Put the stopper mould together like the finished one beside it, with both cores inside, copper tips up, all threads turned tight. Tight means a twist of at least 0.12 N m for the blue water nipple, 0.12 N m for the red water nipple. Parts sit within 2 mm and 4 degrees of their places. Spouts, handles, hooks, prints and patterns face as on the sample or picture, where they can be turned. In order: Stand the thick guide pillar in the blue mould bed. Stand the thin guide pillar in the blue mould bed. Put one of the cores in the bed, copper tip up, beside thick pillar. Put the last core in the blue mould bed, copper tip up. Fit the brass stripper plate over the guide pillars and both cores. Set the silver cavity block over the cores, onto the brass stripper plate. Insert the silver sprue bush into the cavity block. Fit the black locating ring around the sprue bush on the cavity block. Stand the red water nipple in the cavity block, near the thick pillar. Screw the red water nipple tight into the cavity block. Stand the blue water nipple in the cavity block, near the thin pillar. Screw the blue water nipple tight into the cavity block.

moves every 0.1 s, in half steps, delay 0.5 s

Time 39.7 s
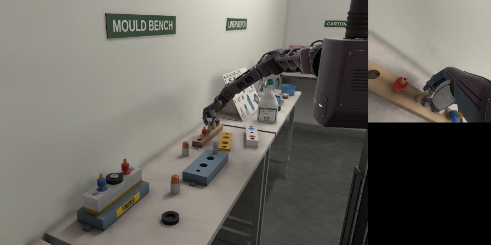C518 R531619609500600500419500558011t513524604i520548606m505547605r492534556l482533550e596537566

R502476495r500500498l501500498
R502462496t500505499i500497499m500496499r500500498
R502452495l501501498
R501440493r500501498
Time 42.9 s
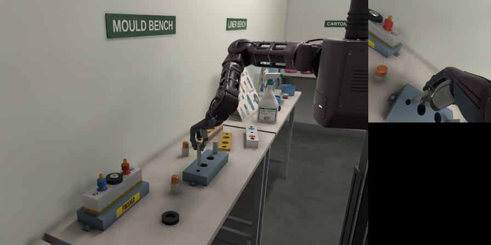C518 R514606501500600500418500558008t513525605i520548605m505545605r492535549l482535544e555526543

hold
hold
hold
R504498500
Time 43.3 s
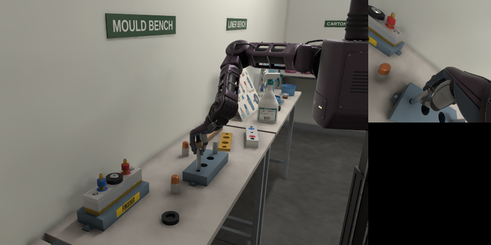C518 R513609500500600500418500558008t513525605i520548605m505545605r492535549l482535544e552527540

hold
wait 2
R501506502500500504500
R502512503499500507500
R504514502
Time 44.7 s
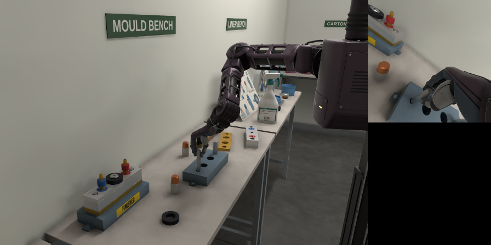C518 R514612502497600499418498558007t513526604i520548606m505543604r492535549l482535544e553530541

R501508497t503506498i498494498m500499499
R501514497
R502520499
R502520499t501506499m499498499
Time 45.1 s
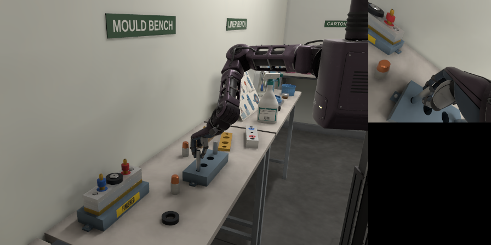C518 R514613502497600499418498558006t511527604i521549606m505543605r492535548l482535543e553531541

R501518497t500502500
R502516496t499498502i501499501m500500501r500499508l501498507
Rt499499502
Rt500500501
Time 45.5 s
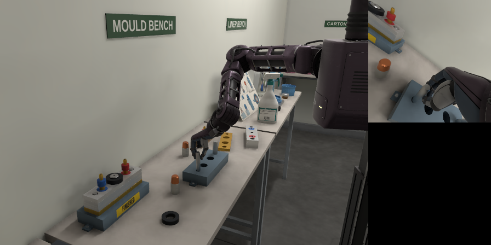C518 R514615502497600499418498558000t513532603i519544604m505542604r492535548l482535543e553532540

Rt500503500l500500502
Rt500505500i500499500
hold
Rt500502500i499500500
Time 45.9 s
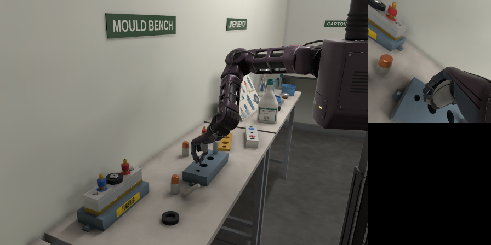C518 R514618501497600499418498558000t513532603i520543605m505542604r492534551l482533546e552535540

Rt500505498i499497499m500497499r500500499l500500499
Rr500500497l500500498
hold
Rl500500498
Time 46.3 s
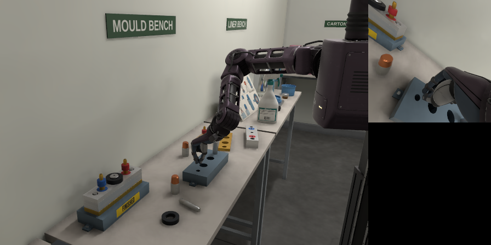C518 R514619501497600499418498558000t513534605i520542605m505542605r492534556l482533550e552535540

Rr500500498l500500498
hold
Rr500500498l500501499
Rl500501499
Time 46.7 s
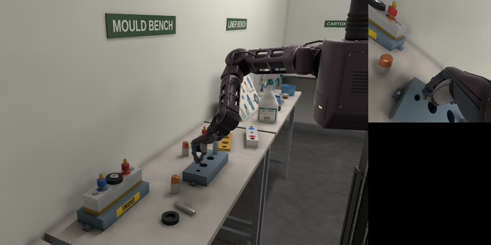C518 R514619501497600499418498558000t513535604i520542605m505542605r492534554l482533549e552535540

hold
hold
hold
R500498491502494499500
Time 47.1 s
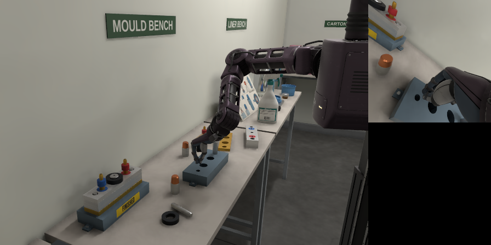C518 R514619501497600499418498558000t513535604i520542605m506542605r492534552l482533547e552535540

R497498483505488497500t500501499i500501500m500501499r500500501
R495498471509482495500t500493500i501508501m500509500r500500502l500500501
R493498460512476493500t500486500i501515500m500516500
R491500452516468491500t500485501i501517501m500516501
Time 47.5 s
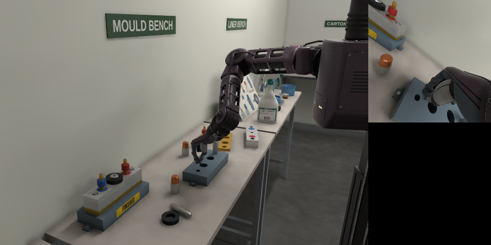C518 R514619501497600499418498558000t513535604i520542605m506542605r492534551l482534546e552535540

R489502449518464492500i499512499m500511500r500500502l500500501e467492450
R490504446518464492500t500495500i499506500r500500503l501499503e467492445
R490504446518464495500e470494448
R493504447518462495500l500500501e474496450
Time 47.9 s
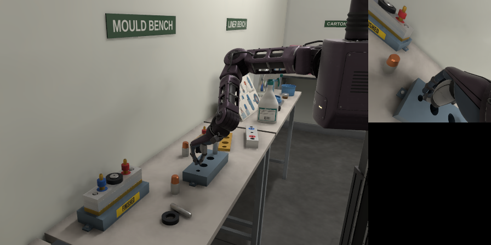C518 R513618497500600504412498548006t513530604i521548606m506549605r492534552l482534547e549534536

R493504447519462496500l500500501e476496449
R493504447520464498500e478496448
R493504447521464500500
R492504445519462501500e487514457
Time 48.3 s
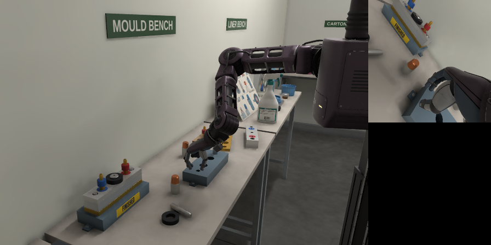C518 R511619489503599515404498528027t513519605i520559605m506559605r492534555l482533549e545533528

R492506445519462501500e494530469
R493506447520464503500e497534474
R495506450518464504500e495524466
R495506447519462505500e496524468
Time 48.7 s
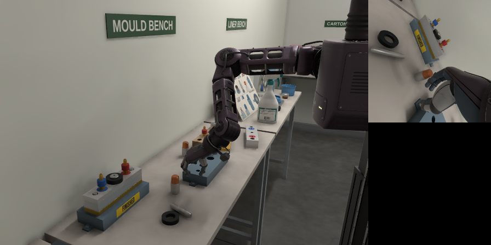C518 R509620478499595530400499499028t513519604i520560606m506560605r492534556l482533550e539533515

R495506447517462506500e498524471
R495508447518462508500e500532472
R494508448517464509500e504536479
R495512450518464511500e508546486
